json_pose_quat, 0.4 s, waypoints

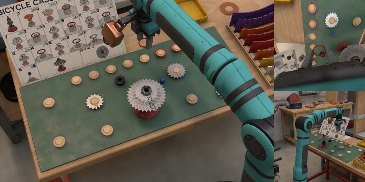R 658 205 162, 0 0 -100, -92 -39 0, 41. Camera -157 408 1143, 53 -11 -84, -24 -97 -2
{"arm": {"position": [0.658, 0.205, 0.162], "rotation": [0.002, -0.833, 0.553, -0.001], "gripper": 0.041}}

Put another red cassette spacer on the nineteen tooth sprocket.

{"arm": {"position": [0.496, 0.241, 0.184], "rotation": [0.001, -0.833, 0.553, 0.001], "gripper": 0.001}}
